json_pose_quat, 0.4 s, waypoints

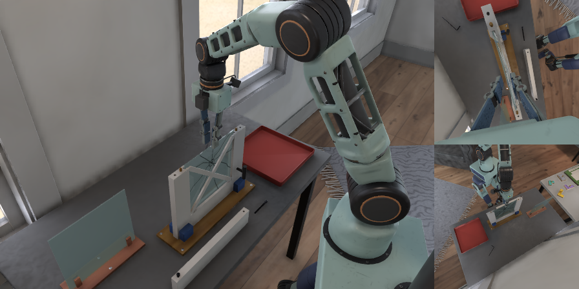R 454 -210 313, 0 0 -100, -93 36 -1, 22. Base. Camera 191 581 934, 23 -76 -61, -95 -31 2
{"arm": {"position": [0.454, -0.210, 0.313], "rotation": [0.000, -0.565, 0.825, -0.003], "gripper": 0.022}, "base": [0.000, 0.000, 0.000]}

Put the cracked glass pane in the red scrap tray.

{"arm": {"position": [0.455, -0.210, 0.279]}}
